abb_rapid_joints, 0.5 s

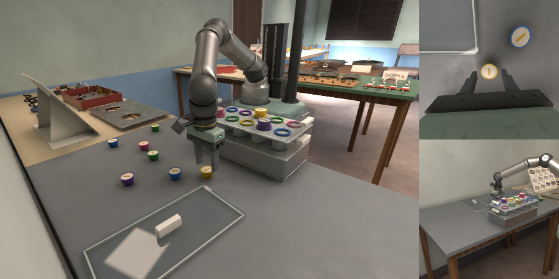R joints -2 57 36 69 -33 64 40, 647 235 49, 0 0 -100, -1 -100 0, 55. Torso joints 472. Base. Camera 1042 649 405, -64 -64 -43, -69 72 -4
MoveAbsJ [-2.2,57.0,35.7,69.2,-32.9,63.7,39.9], vmax, fine, tool0;
g_MoveTo 54.9;
Set_torso [471.9];
Set_base [0.0,0.0,0.0];

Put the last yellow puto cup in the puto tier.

MoveAbsJ [-2.5,58.3,34.8,69.9,-33.4,61.5,40.3], vmax, fine, tool0;
Set_base [0.0,0.1,0.0];
